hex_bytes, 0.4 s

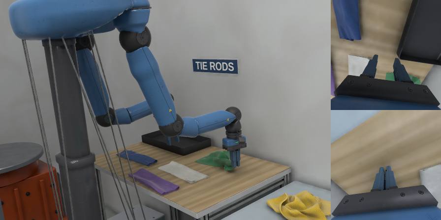R 255 631 1623, 0 100 0, -93 0 -38, 7. L -16 588 1901, 6 100 5, 78 -7 62, 45. Base. Camera 1544, -2 22 98, 100 9 0

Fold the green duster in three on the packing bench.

800800800800800800F3D47195A8F086A7FF7D285A800800800
